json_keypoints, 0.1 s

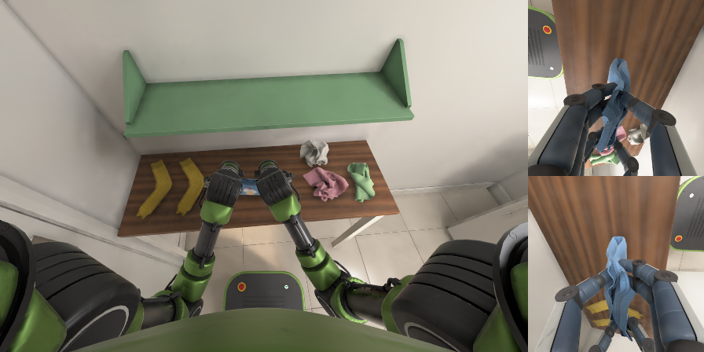R 466 -3 965, 26 9 -96, -96 -4 -26, 2, tips 0 -8 143, 12 11 145, -12 11 145. L 458 101 974, 27 -4 -96, 96 12 26, 0, tips 0 11 146, 12 -6 148, -12 -4 146. Base. Camera 101 0 1611, 52 0 -85, 0 -100 0
{"right": {"points": [435.5, -14.2, 1080.6, 476.8, -2.5, 968.0, 455.5, -3.3, 962.3], "thumb": [0.0, -8.4, 142.9], "index": [11.5, 10.8, 144.9], "middle": [-11.5, 10.6, 145.3]}, "left": {"points": [426.2, 106.3, 1089.4, 467.7, 102.2, 976.4, 448.5, 99.7, 971.2], "thumb": [0.0, 11.3, 145.7], "index": [11.5, -5.5, 147.6], "middle": [-11.5, -3.6, 146.3]}, "base": [0.0, 0.0, 0.000]}

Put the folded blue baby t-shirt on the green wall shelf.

{"right": {"points": [435.6, -14.0, 1090.1, 475.8, -2.4, 977.2, 456.5, -3.1, 972.0], "thumb": [0.0, 8.2, 134.1], "index": [11.5, -2.0, 139.6], "middle": [-11.5, -3.3, 139.2]}, "left": {"points": [426.2, 106.5, 1098.9, 467.7, 102.4, 985.9, 448.5, 99.9, 980.7], "thumb": [0.0, -14.3, 131.4], "index": [11.5, 15.1, 136.7], "middle": [-11.5, 14.2, 136.8]}}
